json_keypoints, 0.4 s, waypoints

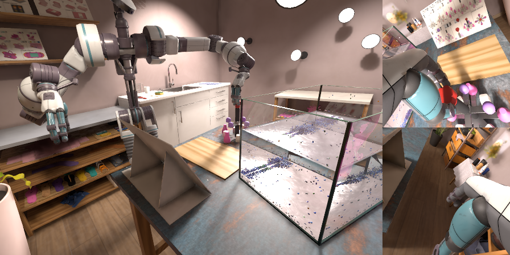R 447 -363 252, 0 0 -100, 100 0 0, 119, tips 21 -14 152, 30 130 154, 6 130 155. L 463 523 240, 1 0 -100, -55 83 0, 39, tips 22 -28 153, 30 -87 154, 6 -88 154. Camera 1262 -199 470, -84 42 -34, 47 88 -7
{"right": {"points": [447.4, -362.6, 371.6, 377.8, -362.6, 251.7, 516.8, -362.7, 251.6], "thumb": [21.3, -13.6, 151.9], "index": [29.9, 129.6, 153.6], "middle": [5.7, 130.3, 154.5]}, "left": {"points": [461.6, 522.7, 360.4, 446.4, 547.5, 240.4, 478.9, 498.6, 240.5], "thumb": [22.2, -28.1, 152.7], "index": [29.5, -86.8, 154.4], "middle": [5.8, -87.7, 154.4]}}

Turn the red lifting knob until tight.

{"right": {"points": [447.5, -362.2, 371.7, 378.0, -362.2, 251.7, 517.0, -362.2, 251.6], "thumb": [21.2, -13.5, 151.9], "index": [30.0, 129.5, 153.6], "middle": [5.7, 130.2, 154.5]}, "left": {"points": [462.3, 527.2, 360.4, 466.8, 548.7, 240.5, 458.2, 505.8, 240.4], "thumb": [26.8, -75.0, 134.6], "index": [29.2, -53.4, 142.6], "middle": [6.8, -69.4, 148.0]}}
